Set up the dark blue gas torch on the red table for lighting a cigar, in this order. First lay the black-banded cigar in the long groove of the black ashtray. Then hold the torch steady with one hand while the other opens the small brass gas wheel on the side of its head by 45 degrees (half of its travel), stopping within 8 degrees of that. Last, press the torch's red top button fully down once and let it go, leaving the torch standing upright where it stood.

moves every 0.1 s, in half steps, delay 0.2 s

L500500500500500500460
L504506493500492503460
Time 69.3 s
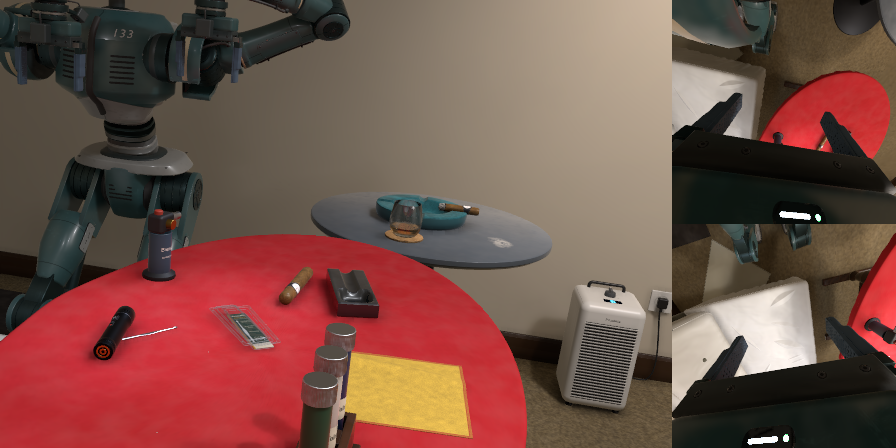C516 R360552623501600500599499484110e287506640 L433541649499600500599501484110e495503689

L511514481502482504460
L523526464502468507460
L532534451501454508460
L535540440501448511462e515544495
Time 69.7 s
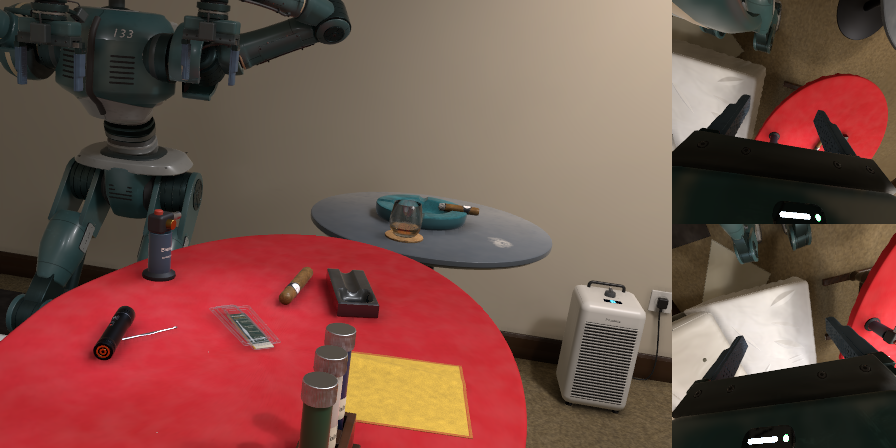C516 R360552623501600500599499484110e287506640 L436544645496600501600504497080e496507688

L539542436501446511500e509528505
L541544433501444511500e505514510
L543544431501446511500e502504507
L543546429501446511500
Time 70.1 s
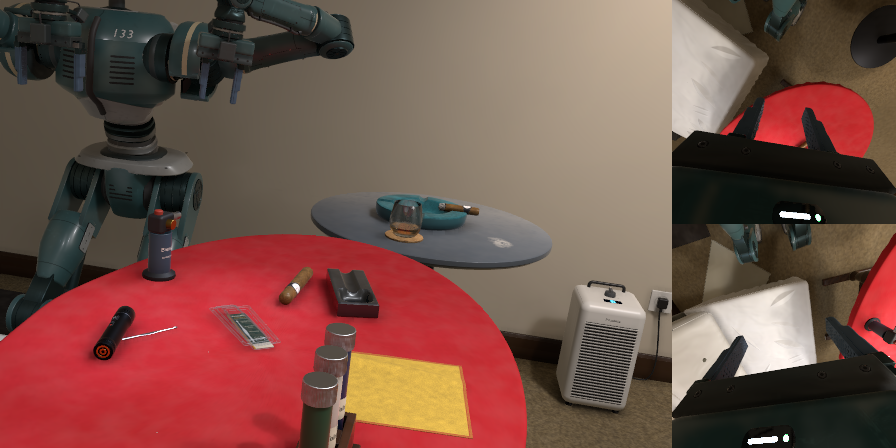C516 R360552623501600500599499484110e287506640 L444553632488599500593511535044e499514688

L544546427501446511500
L545544425501448511500
L548544425502448510500
L546546424502448510500
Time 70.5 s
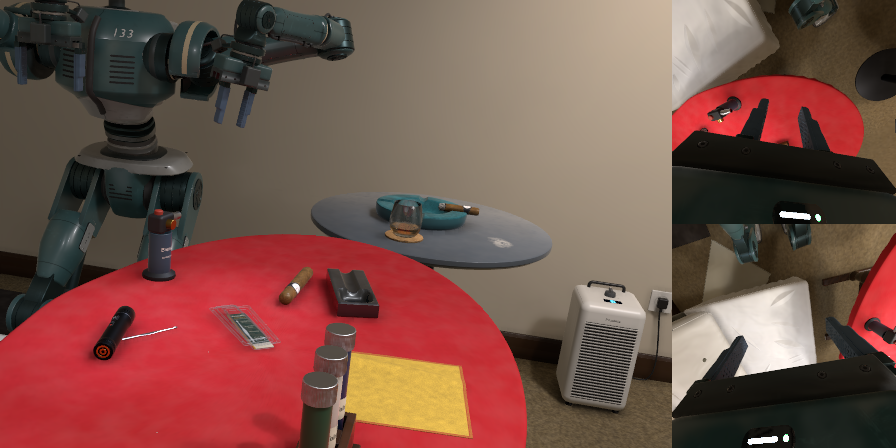C516 R360552623501600500599499484110e287506640 L453563617481598495572517567042e499515686

L548546422501446511500
L548544422501446511500
L548542422501448511500
L548544422501448511500
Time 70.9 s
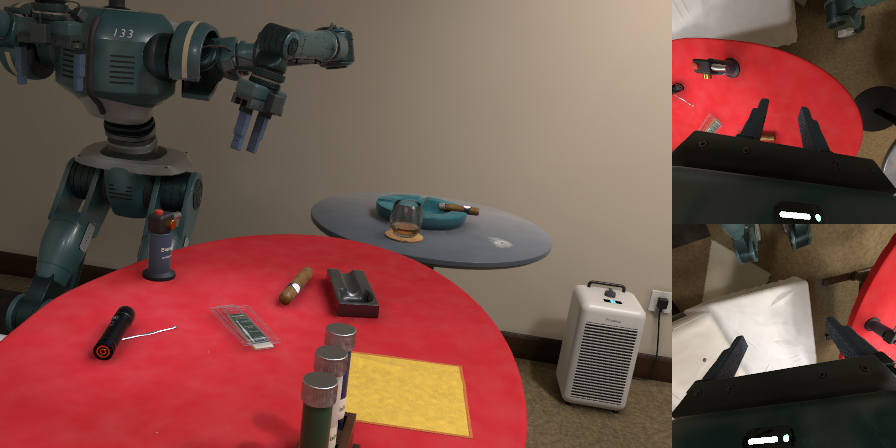C516 R360552623501600500599499484110e287506640 L463573602476597489540520589042e500522679

L549544421501446511500
L546542424501446511500
L545542425501444511500
L545540428501444511500
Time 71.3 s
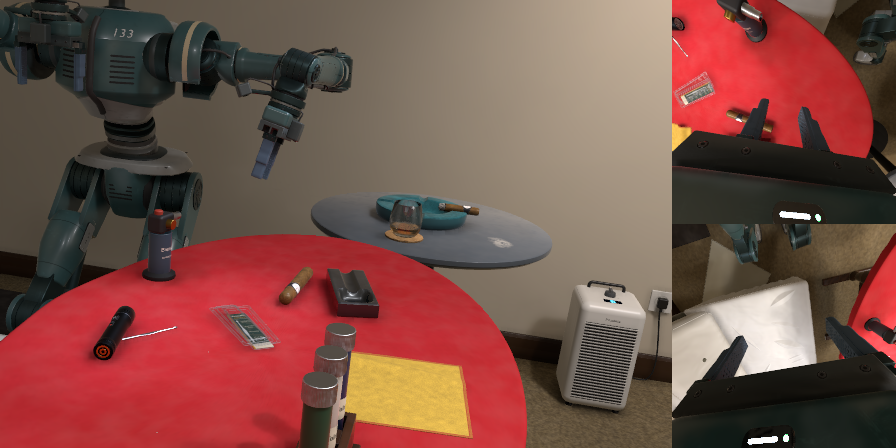C516 R360552623501600500599499484110e287506640 L473582586474595482502519598042e500537670

L546538431501444511500
L543538434501444511500
L539538439501442511500
L537536445501440511500
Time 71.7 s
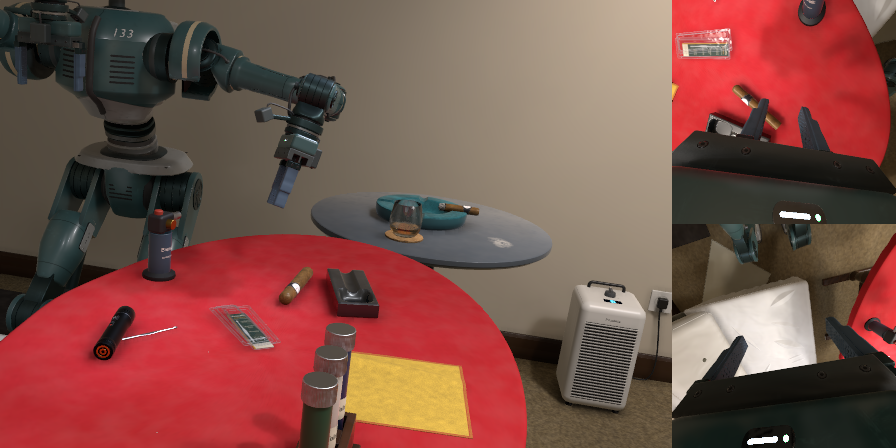C516 R360552623501600500599499484110e287506640 L483592573475593473462516591042e495550662

L534534450501442511500
L530532455502442513500
L527530462502440513500
L521526473501440511500
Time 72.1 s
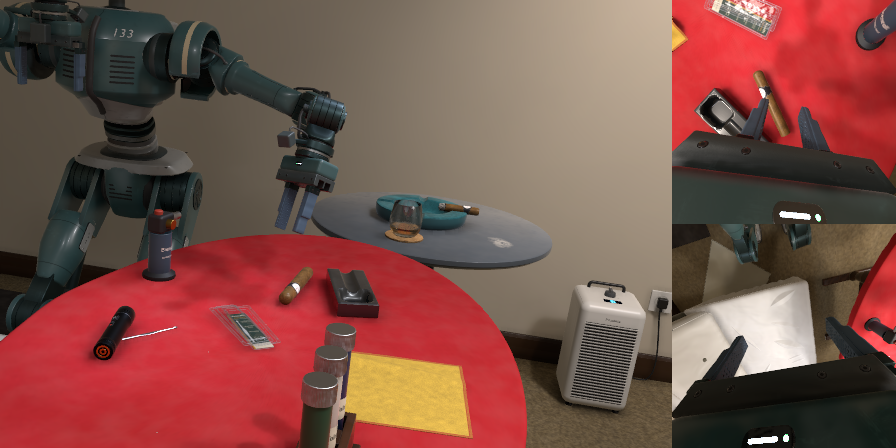C516 R360552623501600500599499484110e287506640 L489600562481592466427510568042e491556655

L515524479501440511500
L509520487501448511500
L506514492502460510500
L503508497502476507500
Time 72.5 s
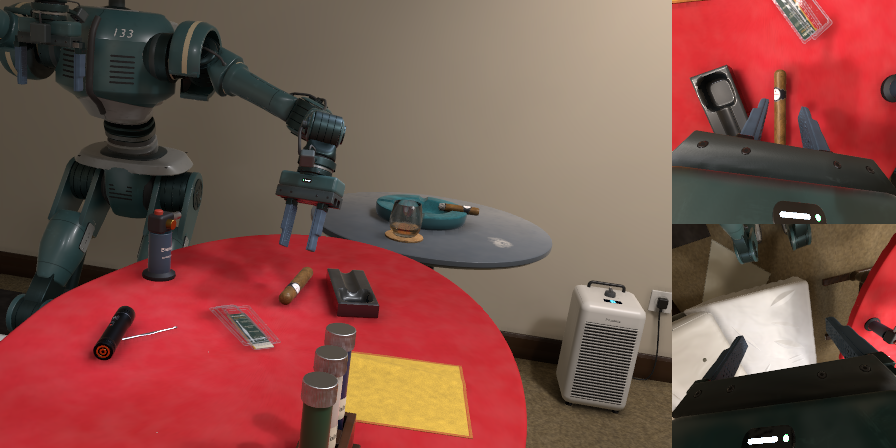C516 R360552623501600500599499484110e287506640 L493605558489591461405502533042e489558654

hold
L500500500500498500500
hold
hold
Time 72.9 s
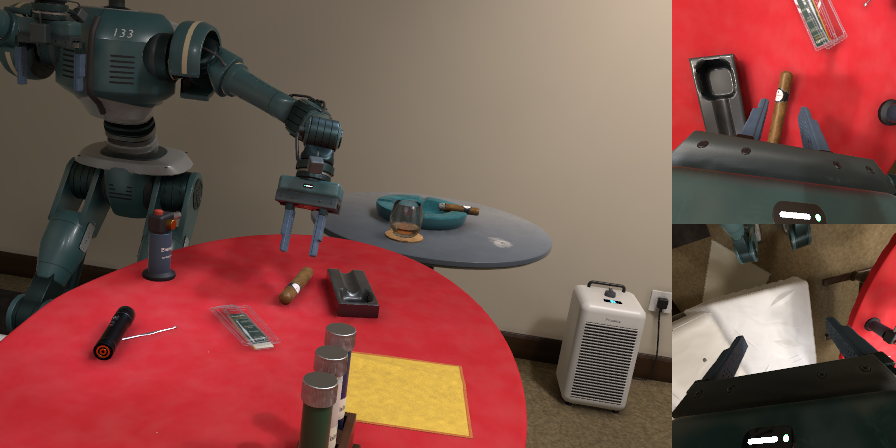C516 R360552623501600500599499484110e287506640 L493606557491591460402500522042e489559654

L499508502
L500522503500498500500
L500538503
L499548504500498500500
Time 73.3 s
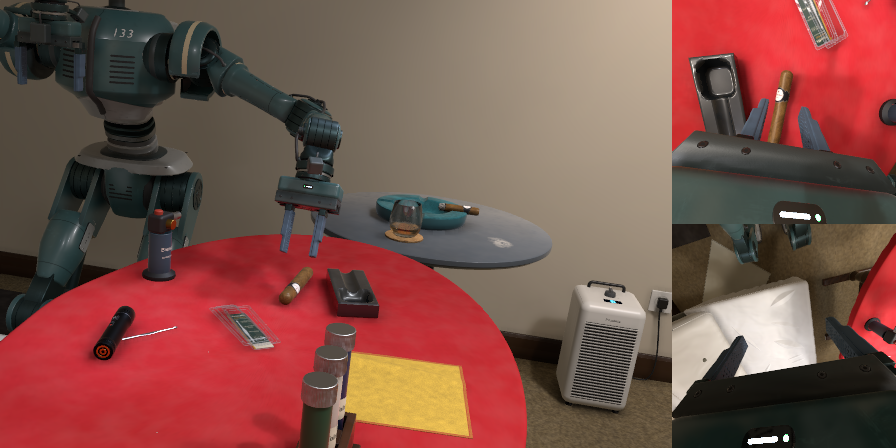C516 R360552623501600500599499484110e287506640 L493608558491591460402500522042e489559654

L499550504
L500542503
L499534502
L499524502
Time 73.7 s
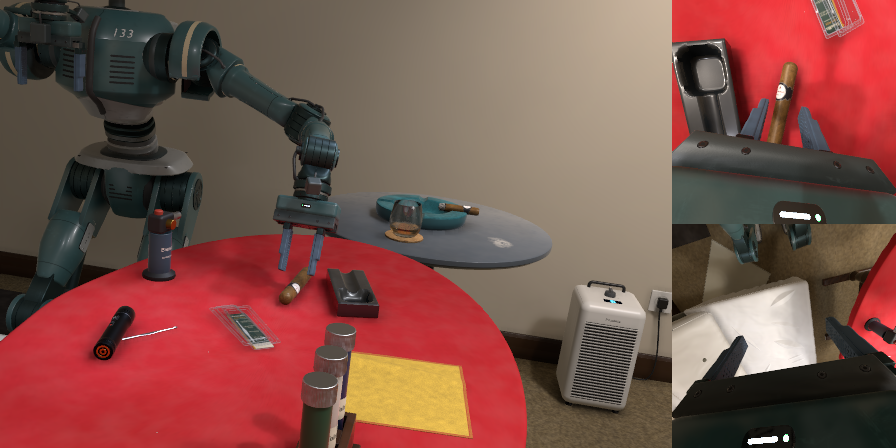C516 R360552623501600500599499484110e287506640 L493618559491591460402500521042e489562655

L502518501
L501510498
L500506500
hold
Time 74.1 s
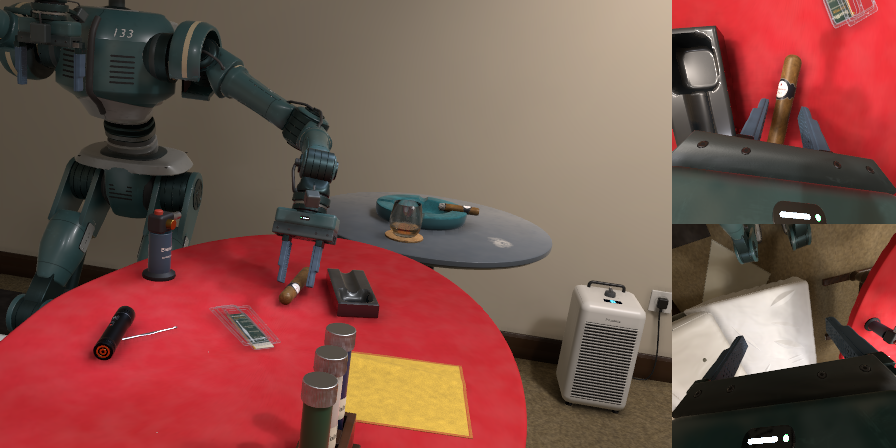C516 R360552623501600500599499484110e287506640 L493621559492591460402500521042e488564655

L500500500
L498498499499500502497
hold
L500500500500500500497
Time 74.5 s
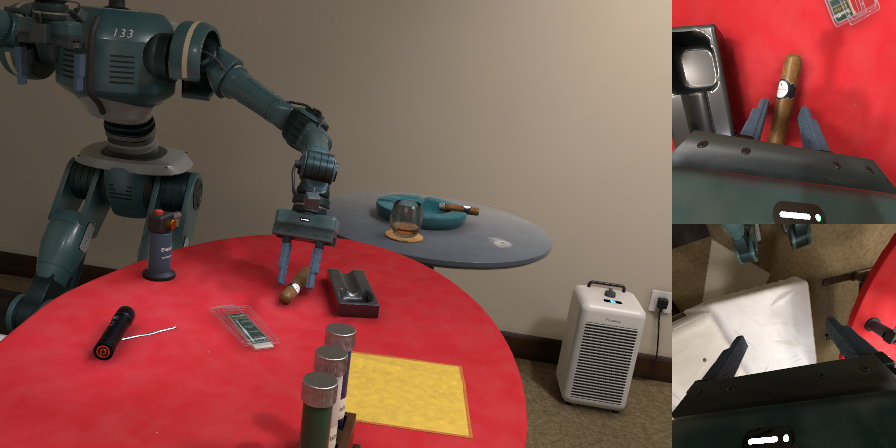C516 R360552623501600500599499484110e287506640 L493621559491591460402499521039e488564655

hold
L500500500500500500497
hold
L500500500500500500497
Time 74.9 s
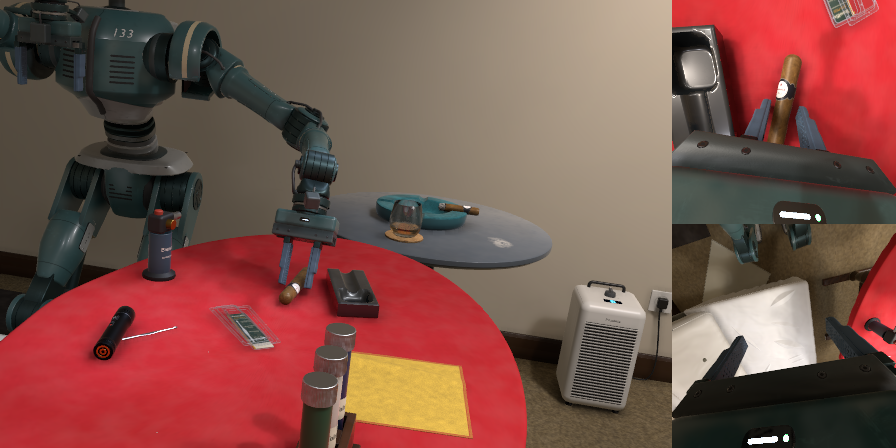C516 R360552623501600500599499484110e287506640 L493621559491591460402500521033e488564655

hold
L500500500500500500497
hold
L500500500500500500497
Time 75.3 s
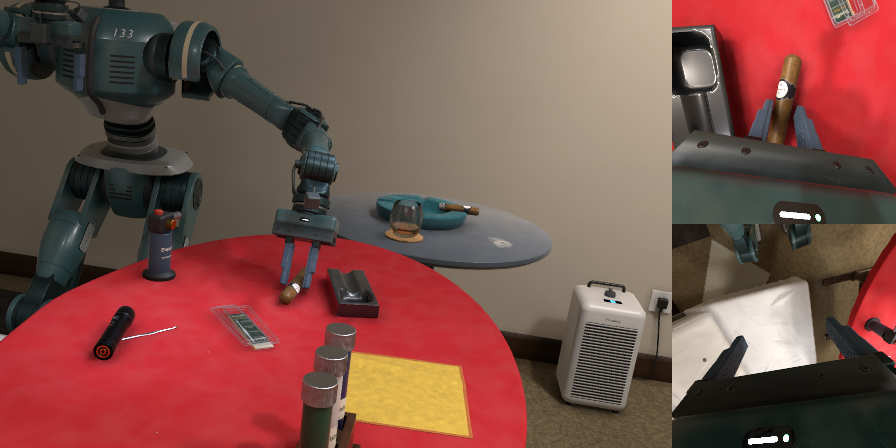C516 R360552623501600500599499484110e287506640 L493621559491591460402500521027e488564655

hold
L500500500500500500497
hold
hold
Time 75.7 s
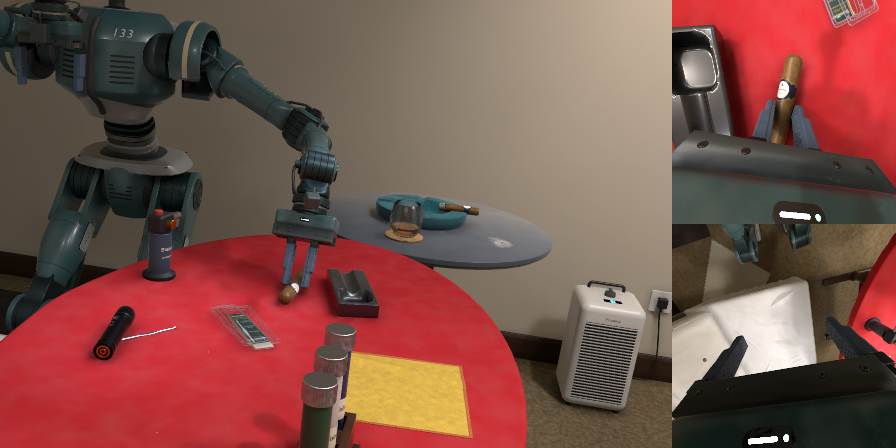C516 R360552623501600500599499484110e287506640 L493621559491591460402500521023e488564655

hold
L502494501500498500500
L504486501500494500500
L512470502500490500500
L526456504500486500500e510486506
L553446509500480500500e513480509
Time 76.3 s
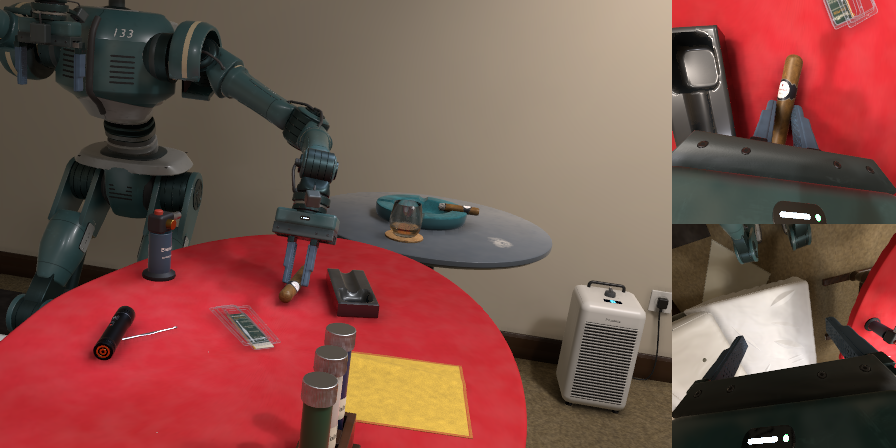C516 R360552623501600500599499484110e287506640 L494620559492591460402500518023e489563656

L578446514500476500500
L592456515500474500500
L589474516502474501500
L563496509500476500500
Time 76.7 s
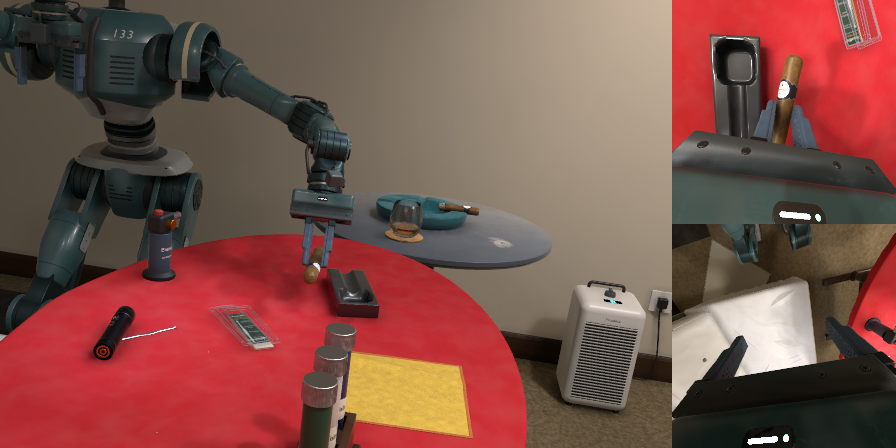C516 R360552623501600500599499484110e287506640 L508608562499591459400500501023e492558657

L535512506501482498500
L513512503501490498500
hold
hold
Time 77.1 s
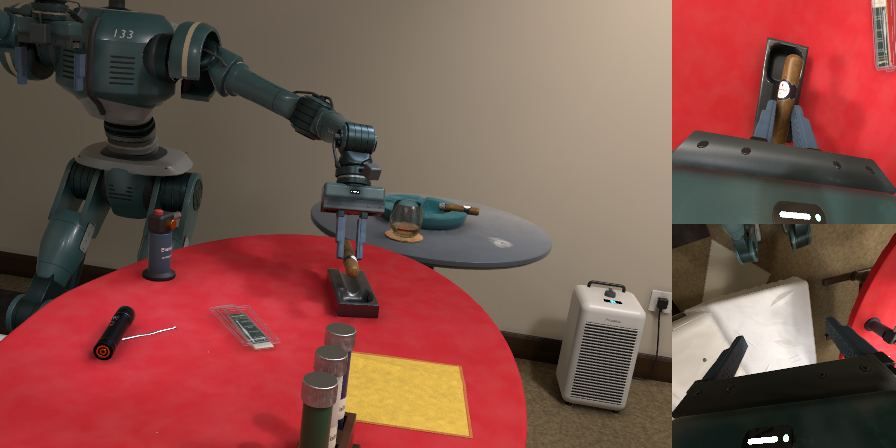C516 R360552623501600500599499484110e287506640 L517608563505592460401500488023e491557657

L502508501500498500500
L503518503
L505528504
L503530505
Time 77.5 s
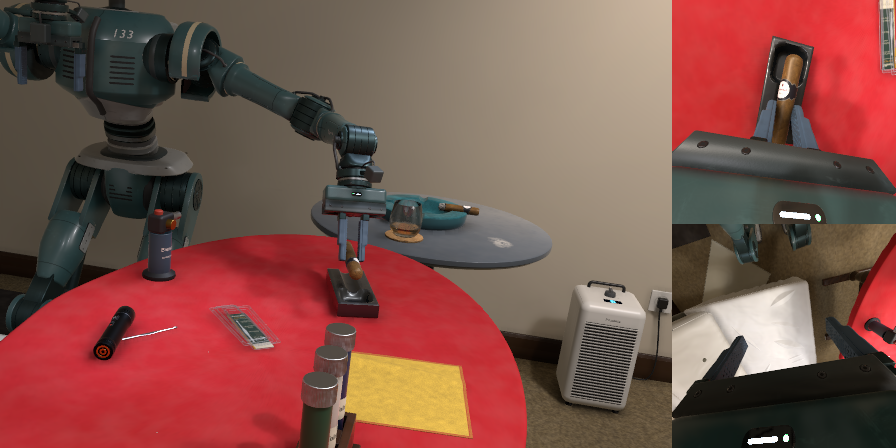C516 R360552623501600500599499484110e287506640 L518609563505591460401500487023e491558657

L502526504
L502520504
L502514501
L502510501
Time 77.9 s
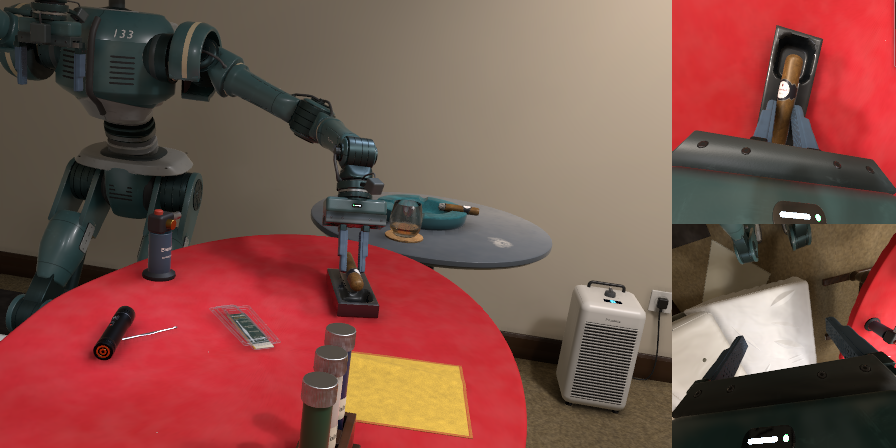C516 R360552623501600500599499484110e287506640 L518615564505591460401500487023e491559657

hold
L502504501500498500517
L502502501
L500498500
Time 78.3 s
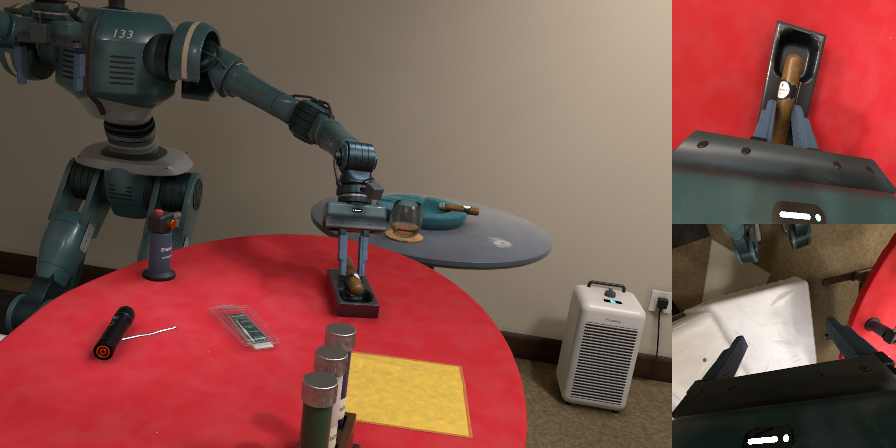C516 R360552623501600500599499484110e287506640 L518616564505591460401500487023e491560657

L500492500
L500488500
hold
hold
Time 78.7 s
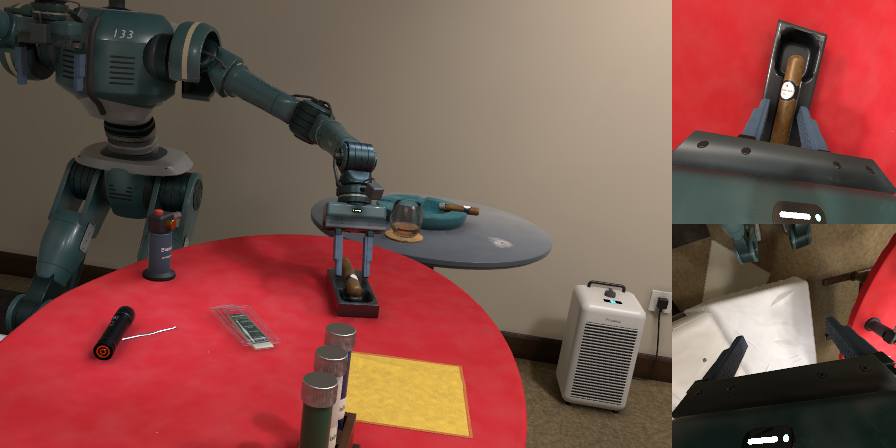C516 R360552623501600500599499484110e287506640 L519616565506591460401500486040e491559658

hold
L497492497496508502500
L488482498489518504530
L467472498481528507500
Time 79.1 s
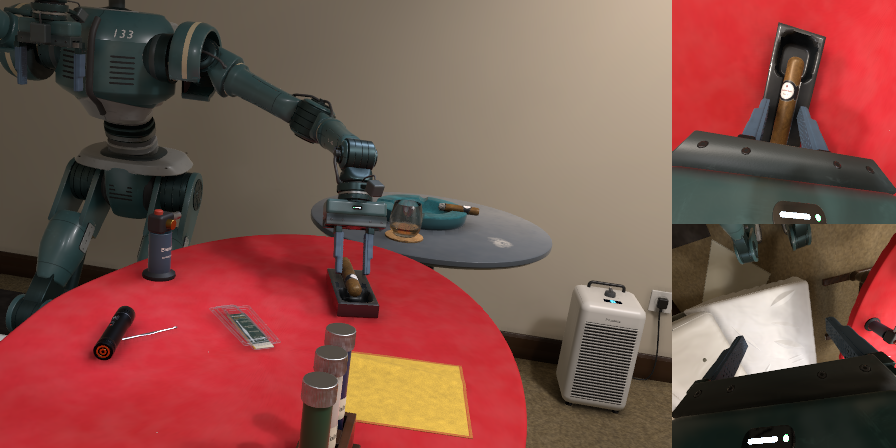C516 R360552623501600500599499484110e287506640 L518615565505591460401500486040e492559658

L442470500475536510500
L415474504474538512500e522482551
L396480508475536510500e520482551
L383488511477534509500
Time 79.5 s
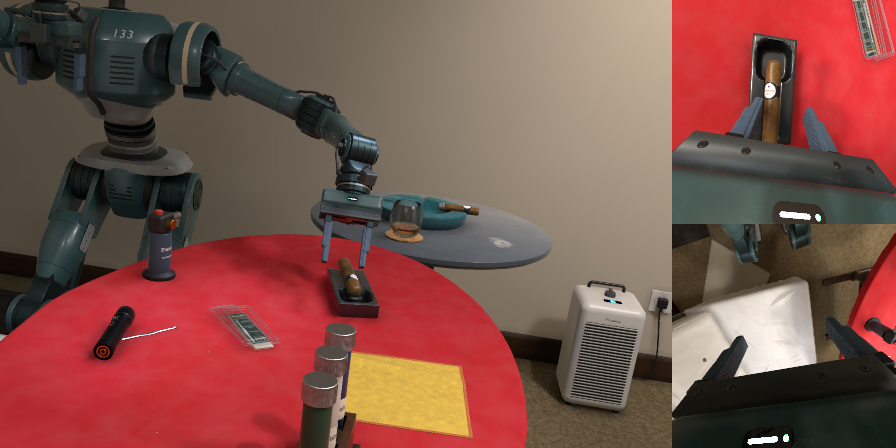C516 R360552623501600500599499484110e287506640 L510609564490584447401494508066e496556667

L379492512478532510500
L380496511481530510500
L379498512481528510500
L380500511479528509500
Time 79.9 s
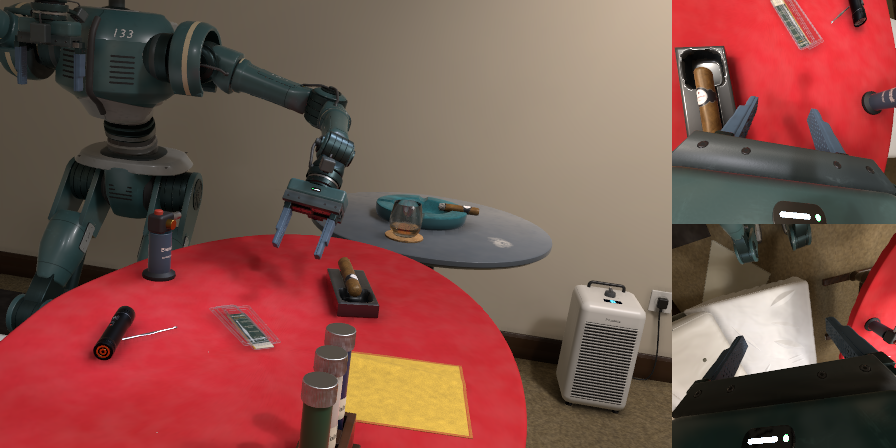C516 R360552623501600500599499484110e287506640 L486607566472574439406491532070e498554674

L380502511479530509500
L384502509478532507500
L389502507477534509500
L402502504474536512500
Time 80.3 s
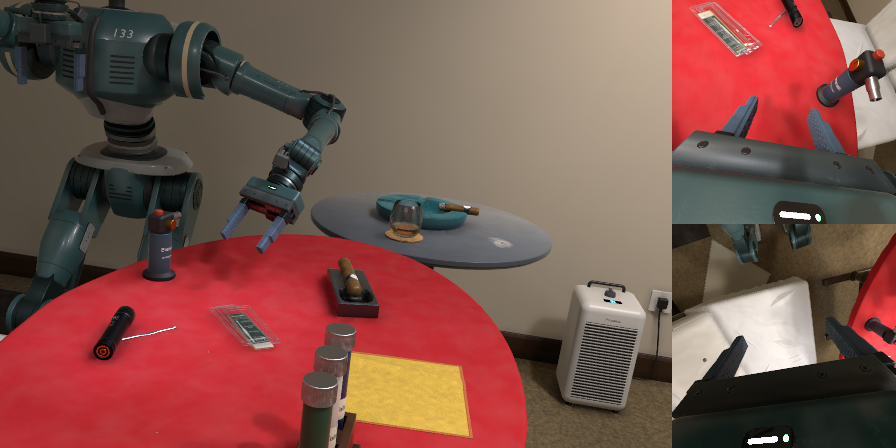C516 R360552623501600500599499484110e287506640 L462607568455562436415492552070e496562676

L421502501474536512500
L447502497477530509500
L470500495482522506500
L488500498492512503500
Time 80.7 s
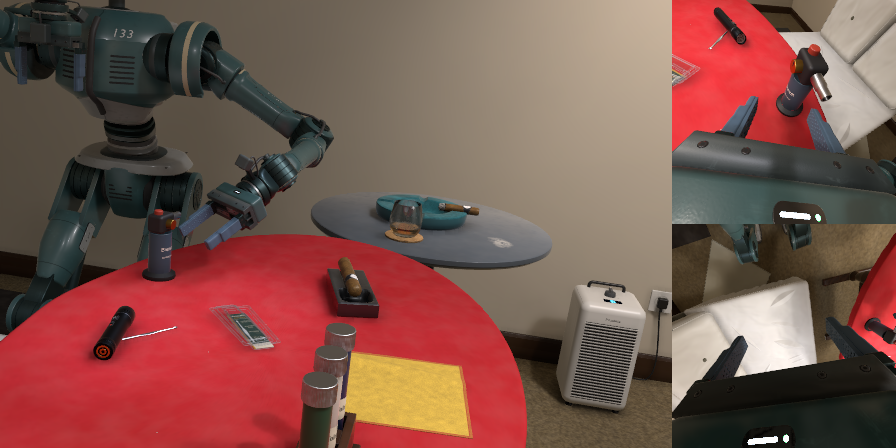C516 R360552623501600500599499484110e287506640 L442608568434547441432497573070e488577674

hold
L500500500
hold
L500502497
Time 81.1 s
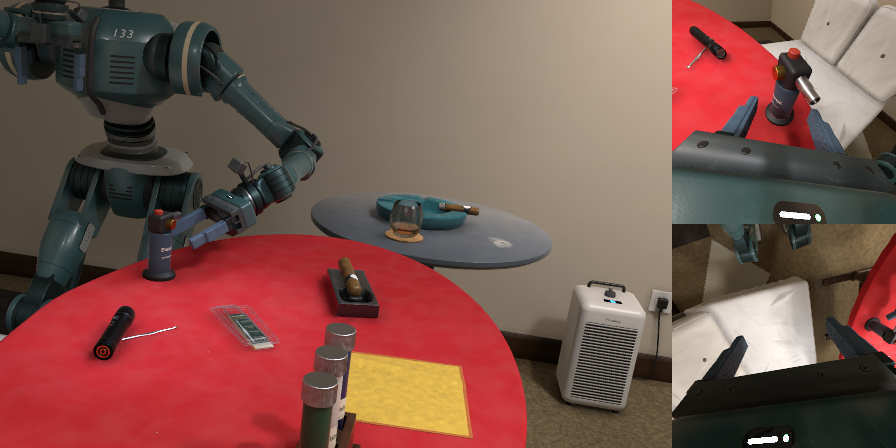C516 R360552623501600500599499484110e287506640 L439608568429542443437500578070e486580673

L491510492
L476520485
L466530479
L461534475
L467528477
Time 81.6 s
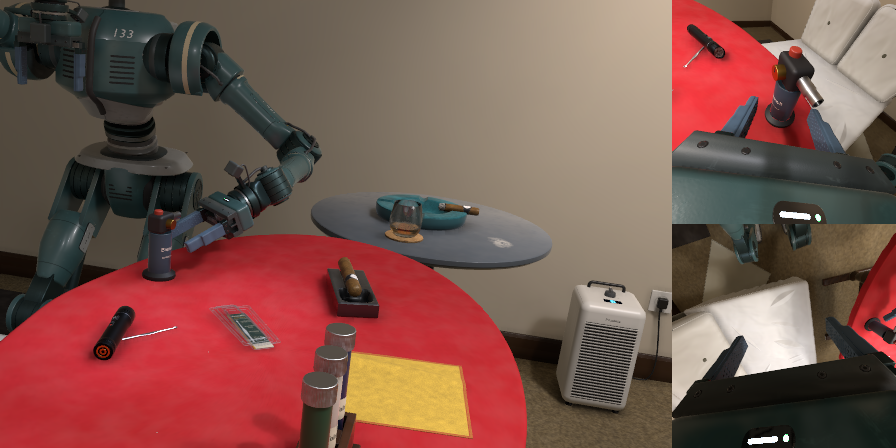C516 R360552623501600500599499484110e287506640 L436611566429542443437500578070e483582670

L474520481
L485512487
L491506492
hold
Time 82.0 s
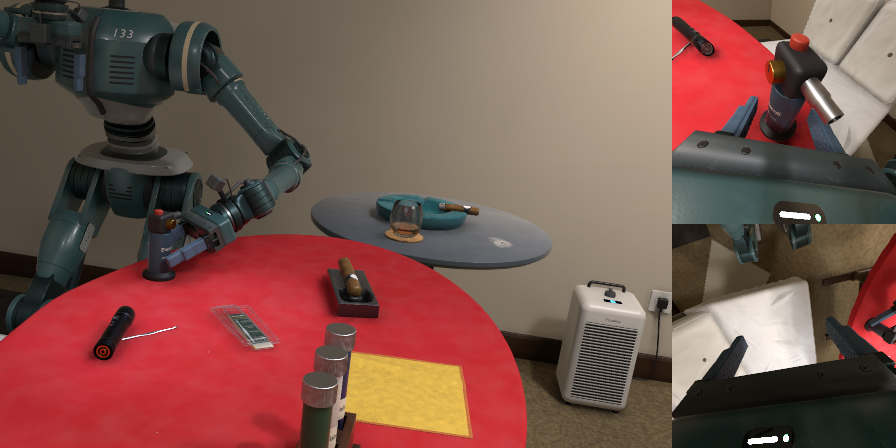C516 R360552623501600500599499484110e287506640 L430616561429542444438500578070e479586666

hold
L500500500
L500500500502500501460
L500500500502500501460
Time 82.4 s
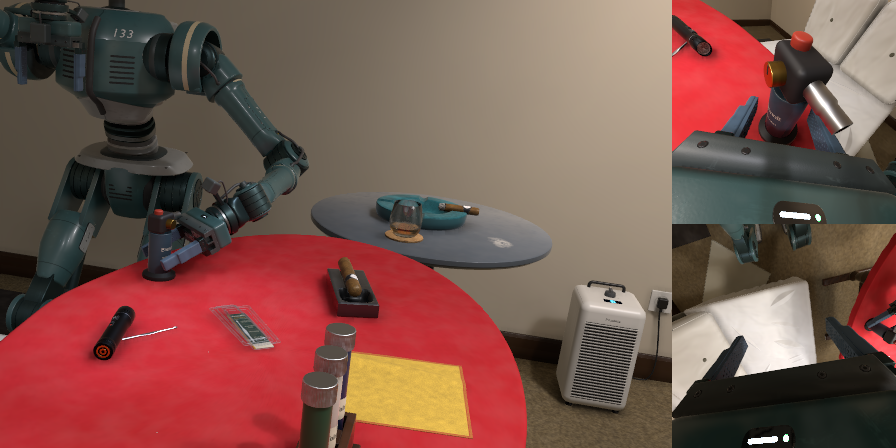C516 R360552623501600500599499484110e287506640 L429616561429542444437500578070e478586665

L500500500500500500460
L500500500500500500460
L500500500500500500460
L499500502500500500461
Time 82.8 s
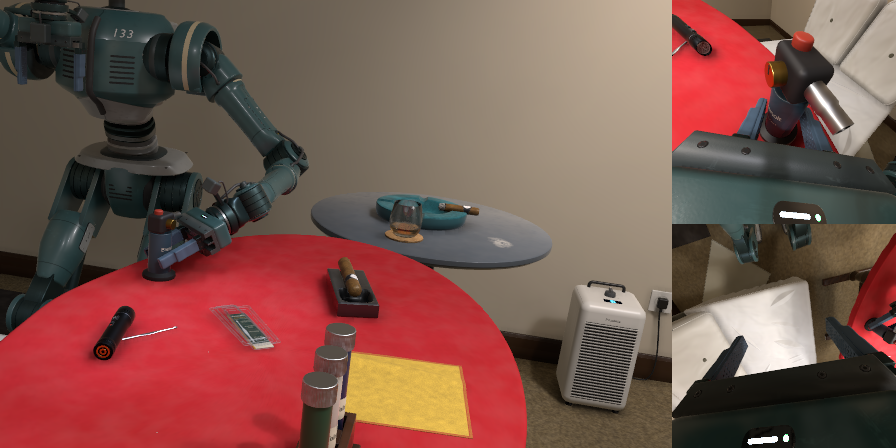C516 R360552623501600500599499484110e287506640 L429616560429542444437499578039e478586665

hold
L500500500
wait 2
L497494503
L494488510
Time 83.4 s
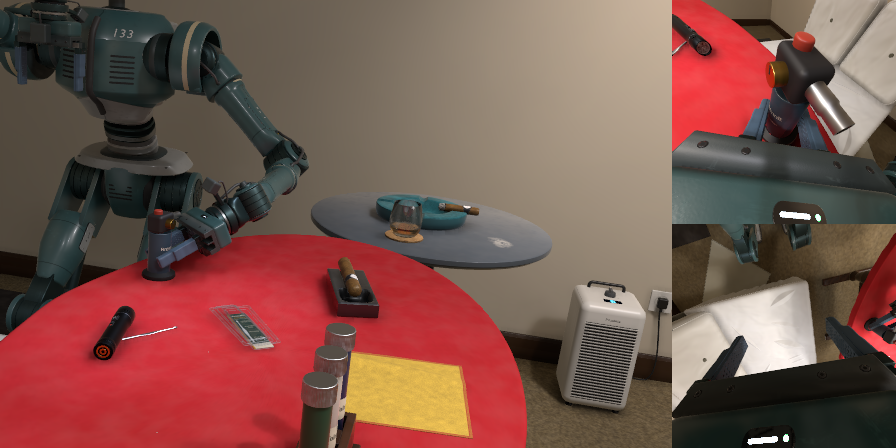C516 R360552623501600500599499484110e287506640 L429616561429542444437499578039e478586665

L482480537
L468478565500502500500e529486549
L453480592500510500500e530484560
L445486605500520500500
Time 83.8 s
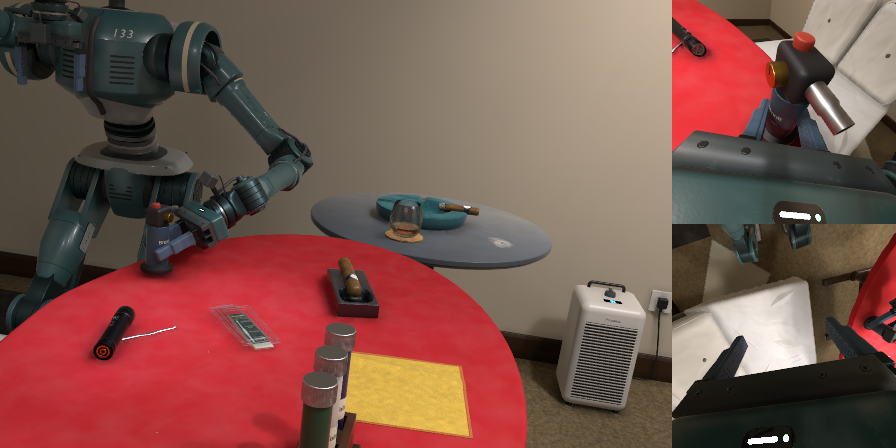C516 R360552623501600500599499484110e287506640 L425613568429543444438499578039e482584671

L448492601500538500500
R502502501501500498460 L459496586500552500500
R510512501508500497460 L465496575500560500500
R520524501518500491460 L467496569500562500500
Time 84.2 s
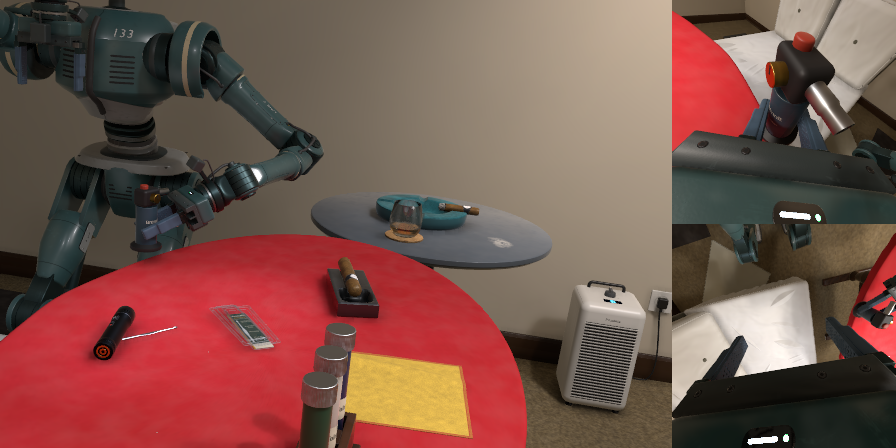C516 R360552623501600500599499484104e287506640 L415611588418543462458499591039e486581678

R534546500530502486460 L470498569500564500500
R547560501538502483460 L473498569499564502500
R554570499544500479460 L474498570499564502500
R558572497544500477466 L476498569498564499500
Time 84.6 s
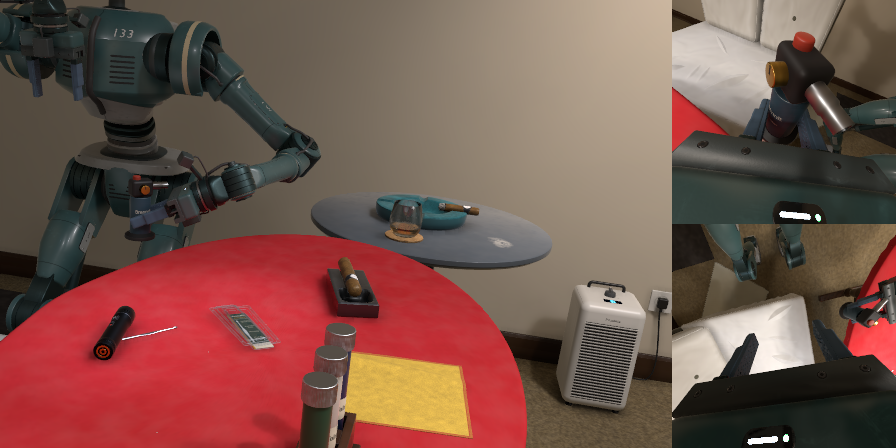C516 R366560623509598520598494483068e290516636 L409610602409542501501499600039e484582672

R556574496545502478500 L477498567498564499500
R556572496545502478500 L480498567500562500500
R555566497545502478500 L480498570500562500500
R552560500546502476500 L477496573498560499500
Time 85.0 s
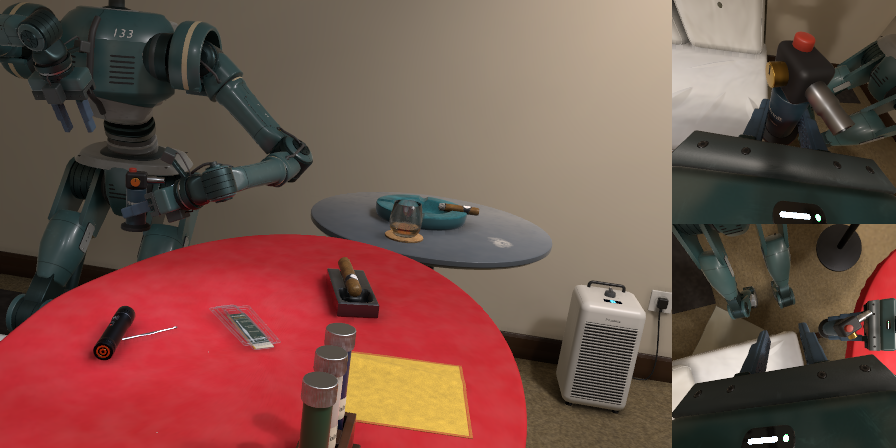C516 R378575623524583550597485479034e299534631 L404610617419542541545500589039e479584662

R544546506546502476500 L471494583498548499500
R536536513545502478500 L465492594500536500500
R524520515536502483500 L464492585503520500500
R512510513524502487500 L471492562
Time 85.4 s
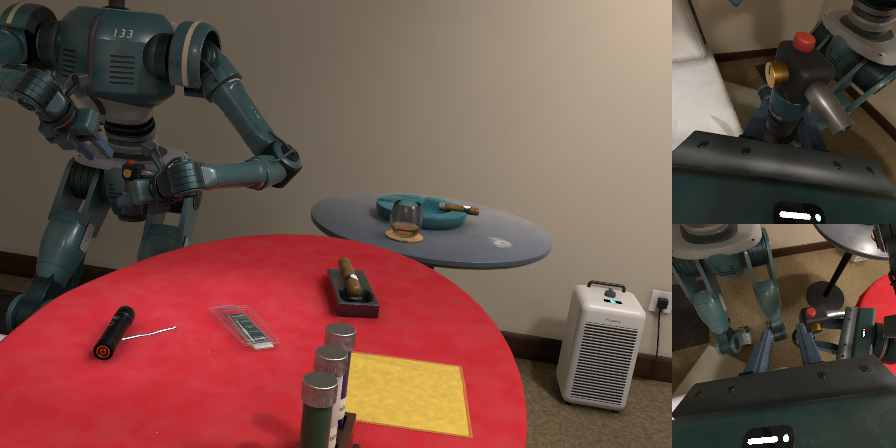C516 R388586624536557574593478471034e310551631 L397609634439543567574500567039e474586658

R505502507 L483494533500500500500
R503500503504500498500
L500500500
L500500500502500501500
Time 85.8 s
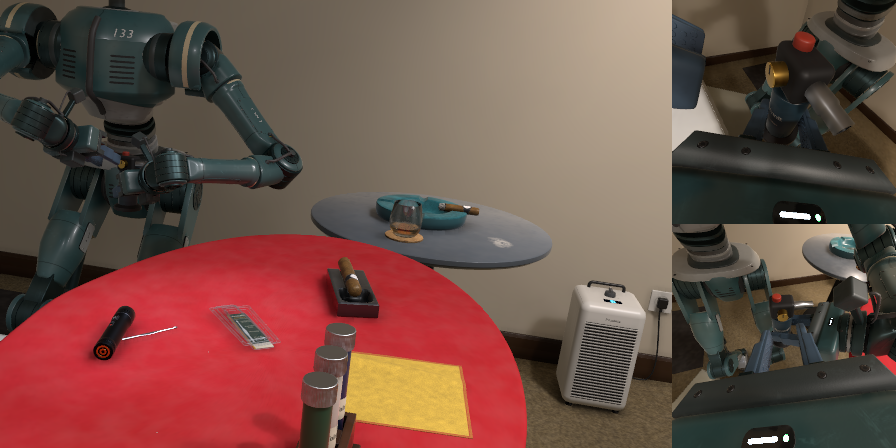C516 R390587626540546580592476468034e312556633 L393608642441543569576500565039e475587661

R499502502
R503504508
R511508518498502499500
R515510526
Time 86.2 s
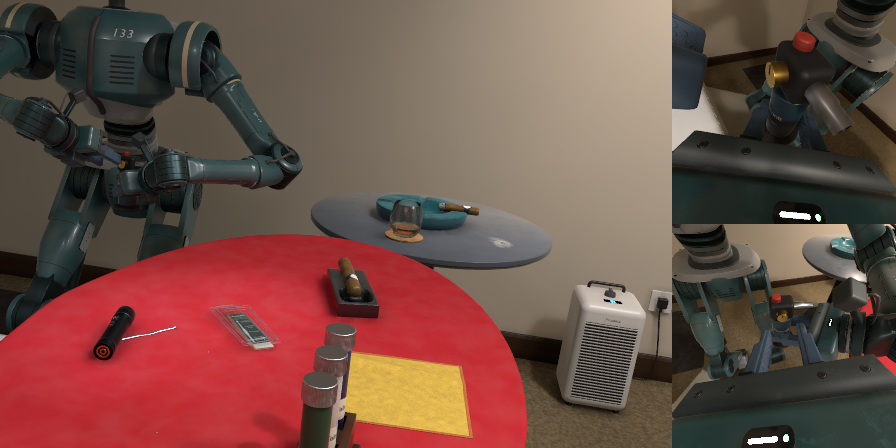C516 R390587627539546580592477468034e312556633 L393608642441542569576500565039e475587661

R517512530498500499500e490506502
R514512527498500499500
R512510520
R507506514
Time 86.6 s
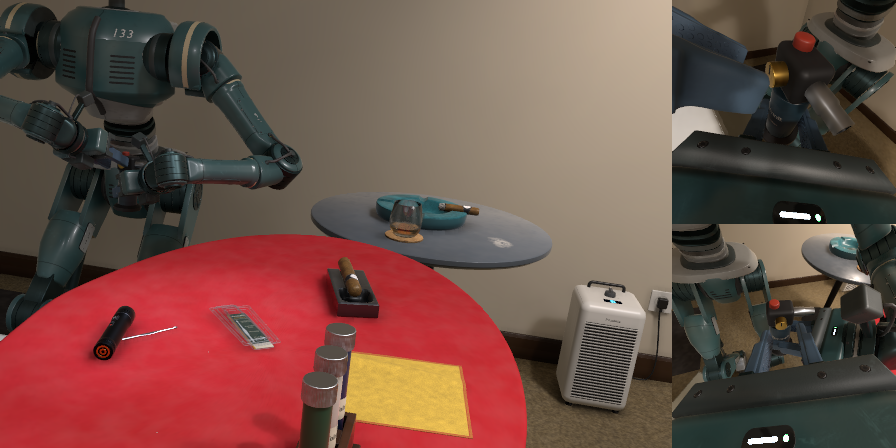C516 R393590632541546579591475468034e310558633 L393608642441542569576500565039e475587661

R505504510
hold
R500502500
R500502500500500500466
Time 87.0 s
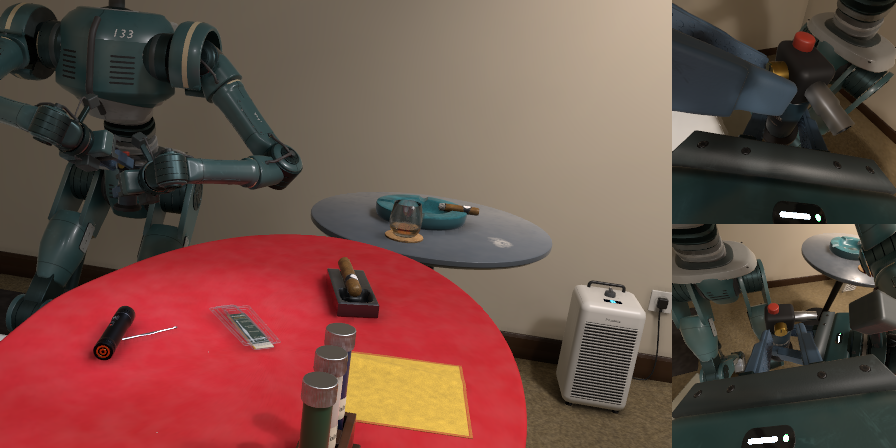C516 R394591635541546579591475467034e310559633 L393608642441542569576500565039e475587661

R500500500
hold
hold
hold
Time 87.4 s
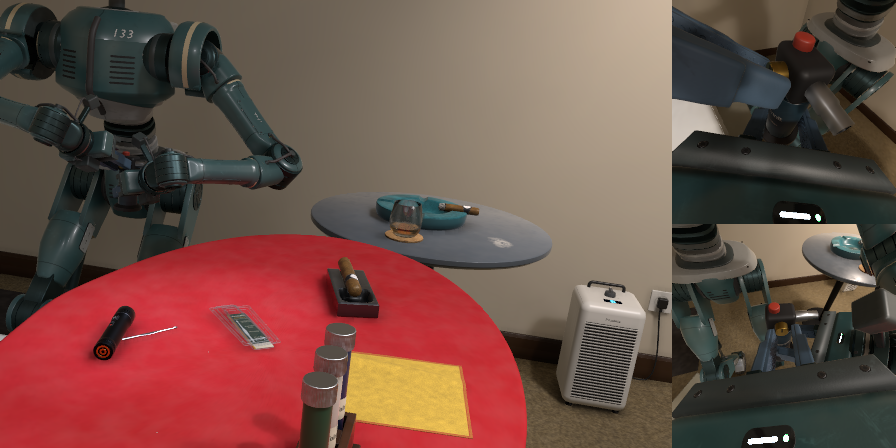C516 R394591635540546579591475468017e310559633 L394608642441542569576500565039e475587661

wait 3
R503498500498502493500
R504498498495500485500
R504498498492500475500
R504498498489500467500
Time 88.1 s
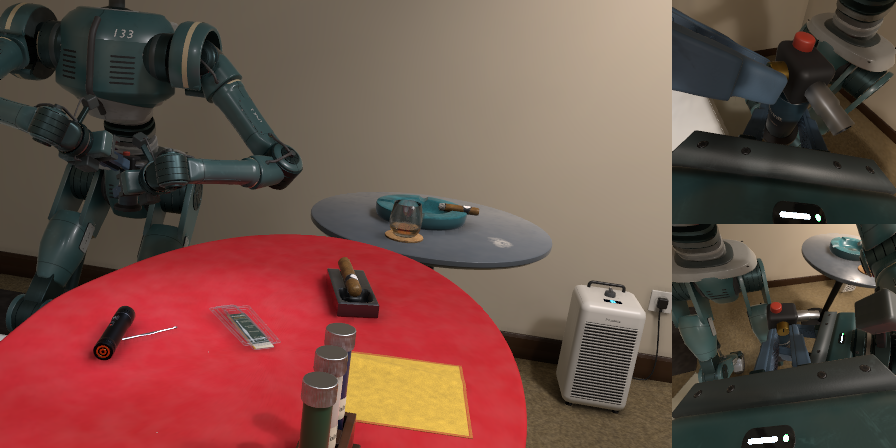C516 R394591635543545578590469469016e309560634 L394608642441542569576500565039e475587661

R503498500487502463500
R503498500487502463500
R504498498487500463500
R506498500487500463500
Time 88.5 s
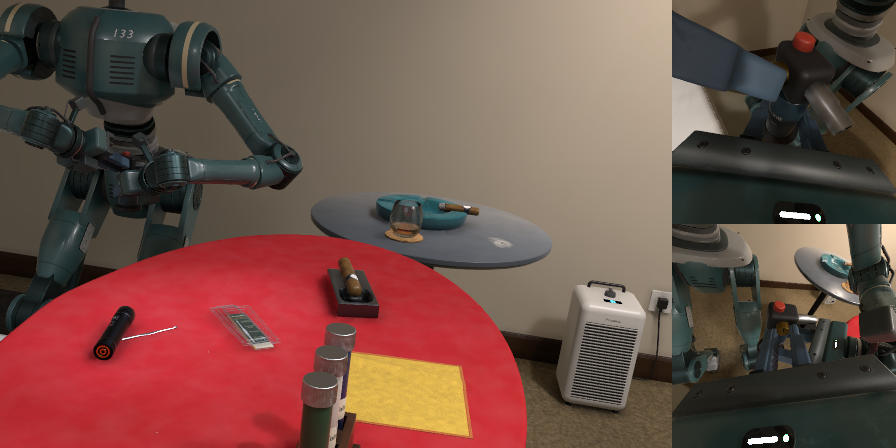C516 R394591635552541575581448472016e303565636 L394608642441542569576500565039e475587661

R506498500487502463500
R506496500487502463500
R504496498487500463500
R504498498487500463500
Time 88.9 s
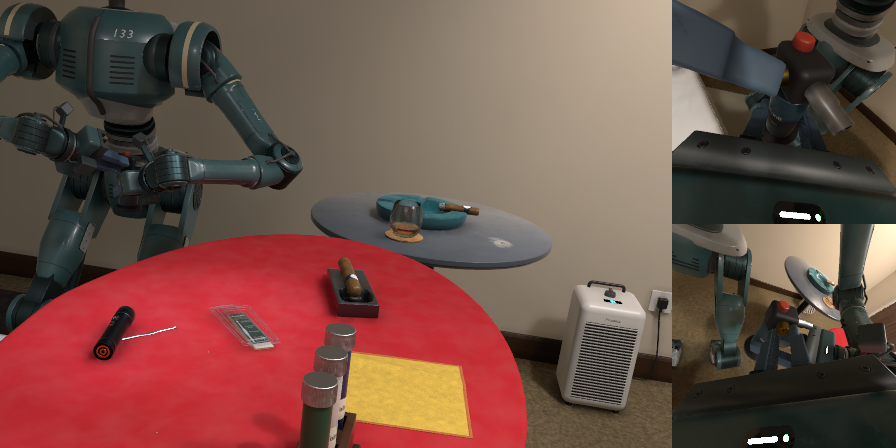C516 R395590634562532571563425479016e300571639 L394608642441542569576500565039e475587661

R504498501490502468500
R504498501493502478500
R503498500498502487500
Re498498499
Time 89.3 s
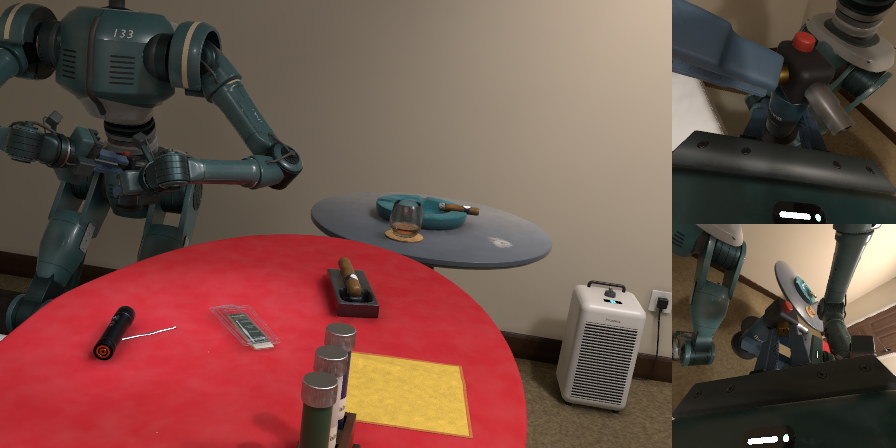C516 R395590634567525569549414484016e298576642 L394608642441542569576500565039e475587661

hold
hold
R503498500498502499514
hold
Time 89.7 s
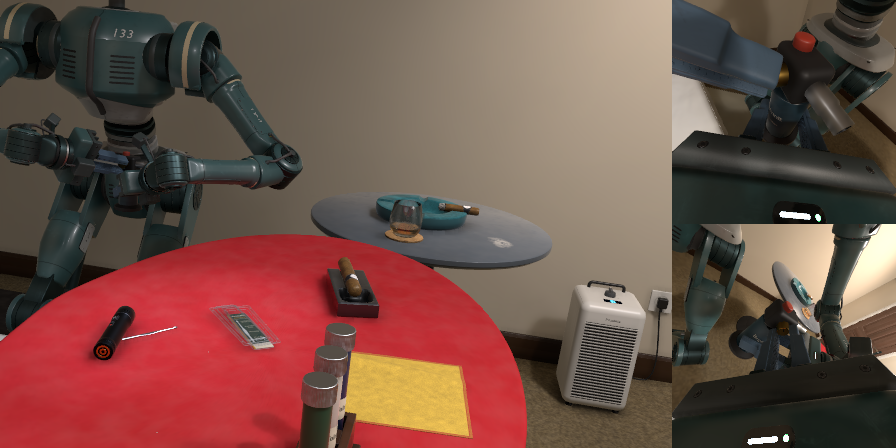C516 R395590634568524569547413484016e298575642 L394608642441542569576500565039e475587661

R503498500501500498500
hold
R500500500
hold
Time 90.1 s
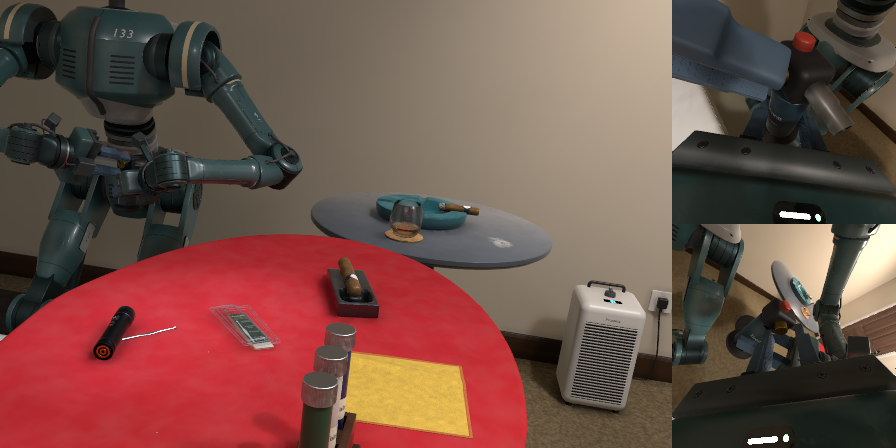C516 R395590634568524569547413483030e298576642 L393608642441542569576500565039e475587661

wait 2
R495498496
R489492488
R474476472
R458456459500500500540 L503500497500498500500
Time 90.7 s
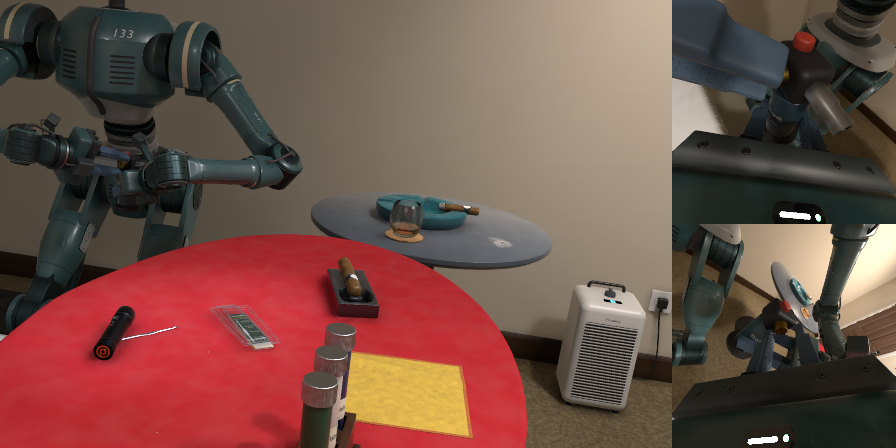C516 R394589633568523569547413483030e298575642 L393608642441542569576500565039e475587661

R446436446500500500540 L507500482500492500500
R445426445500500500540 L513500464500482500500
R454436453500500500540 L522498437500468500500
R468458470500500500540 L530494418500458500500
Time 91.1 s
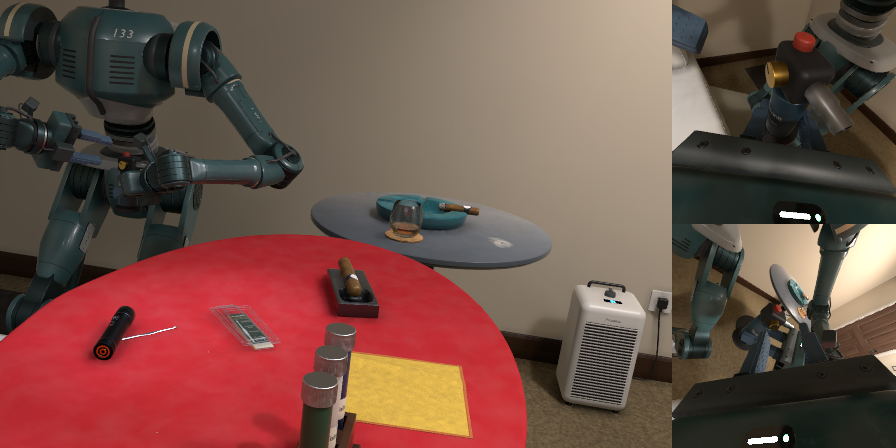C516 R383576622568524569547413483055e294568639 L395608637435542563570500571039e476586661

R483478486500500500540 L538490403500454500500
R494492495500500500540 L540488400500456500500
R500500500500500500532 L540486397500456500500
L543486394500456500500
